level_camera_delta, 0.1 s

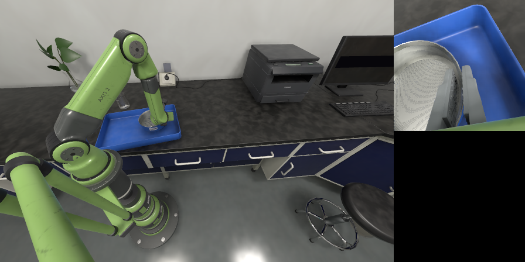R -193 530 608, -12 65 75, 99 1 15, 10. Camera 1386, 0 73 68, 100 0 0

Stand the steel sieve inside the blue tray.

R500501500501500499532
